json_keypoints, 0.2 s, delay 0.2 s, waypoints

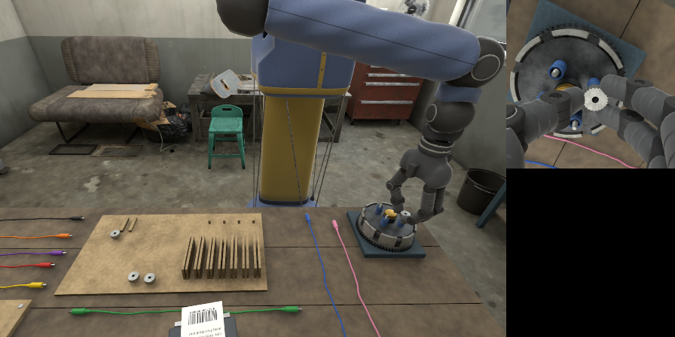R 730 193 115, 1 0 -100, 91 41 1, 11, tips 0 -16 176, 15 18 178, -15 16 178. Base. Camera 1228 -190 579, -82 -1 -57, -2 100 1
{"arm": {"points": [728.6, 193.2, 234.6, 715.5, 186.7, 114.5, 743.8, 199.5, 114.7], "thumb": [0.0, -16.3, 176.2], "index": [15.2, 18.2, 177.7], "middle": [-15.2, 16.4, 177.7]}, "base": [0.0, 0.0, 0.000]}

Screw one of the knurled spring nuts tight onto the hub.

{"arm": {"points": [729.2, 194.1, 234.4, 720.7, 190.3, 114.3, 739.2, 198.1, 114.5], "thumb": [0.0, -9.5, 174.1], "index": [15.2, 13.1, 176.1], "middle": [-15.2, 12.6, 176.2]}, "base": [0.0, -0.1, -0.001]}
